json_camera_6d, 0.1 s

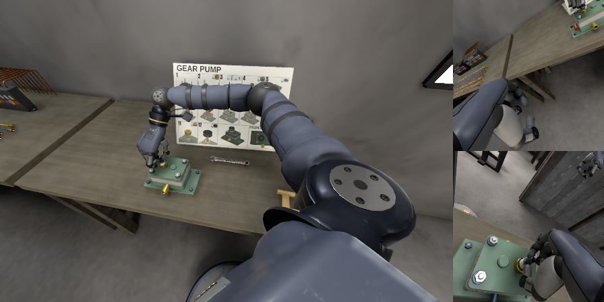R -235 40 570, -2 70 71, -44 64 -64, 3, tips 18 34 106, 18 61 108, 6 43 75, -10 40 66, -21 39 59. L -532 276 180, 0 67 74, 21 72 -66, 9, tips 18 -30 107, 18 -64 107, 7 -43 74, -10 -40 66, -22 -39 60. Base. Head -42 48. Camera 1418, 0 -67 -74
{"right": {"position": [-0.235, 0.040, 0.570], "rotation": [0.900, 0.323, -0.293, -0.436, 0.637, -0.636], "gripper": 0.003, "thumb": [0.018, 0.034, 0.106], "index": [0.018, 0.061, 0.108], "middle": [0.006, 0.043, 0.075], "ring": [-0.010, 0.040, 0.066], "little": [-0.021, 0.039, 0.059]}, "left": {"position": [-0.532, 0.276, 0.180], "rotation": [0.978, -0.153, 0.140, 0.207, 0.725, -0.657], "gripper": 0.009, "thumb": [0.018, -0.030, 0.107], "index": [0.018, -0.064, 0.107], "middle": [0.007, -0.043, 0.074], "ring": [-0.010, -0.040, 0.066], "little": [-0.022, -0.039, 0.060]}, "base": [0.000, 0.000, 0.000], "head": [-0.732, 0.838]}

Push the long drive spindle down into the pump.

{"right": {"position": [-0.234, 0.046, 0.576], "rotation": [0.900, 0.322, -0.293, -0.436, 0.637, -0.636], "gripper": 0.004, "thumb": [0.018, 0.033, 0.107], "index": [0.018, 0.061, 0.108], "middle": [0.006, 0.043, 0.075], "ring": [-0.010, 0.040, 0.067], "little": [-0.021, 0.039, 0.060]}, "left": {"position": [-0.532, 0.276, 0.180], "rotation": [0.978, -0.153, 0.140, 0.207, 0.725, -0.657], "gripper": 0.009, "thumb": [0.017, -0.030, 0.107], "index": [0.017, -0.064, 0.107], "middle": [0.007, -0.043, 0.075], "ring": [-0.010, -0.040, 0.066], "little": [-0.021, -0.039, 0.060]}, "base": [0.000, 0.000, 0.000], "head": [-0.731, 0.838]}
